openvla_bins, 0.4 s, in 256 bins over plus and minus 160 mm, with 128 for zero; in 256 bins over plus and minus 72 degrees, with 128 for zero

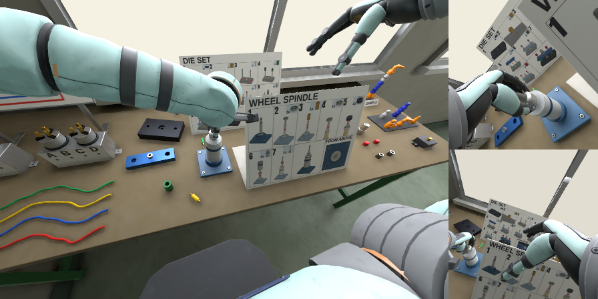R 189 -174 282, -51 56 66, -7 -79 62, 81, tips 13 -10 103, 18 89 104, 3 90 105. L -32 -52 456, -5 62 78, 26 76 -59, 22, tips 13 -22 104, 19 -56 105, 5 -56 105. Base. Head -19 44. Camera 491, 5 -62 -79

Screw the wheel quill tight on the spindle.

128 128 128 128 128 128 255 128 128 128 128 128 128 128 128 128 128 128 128 124 180 194 20 128 124 126 128 129 127 128 130 128 128 128 128 128 128
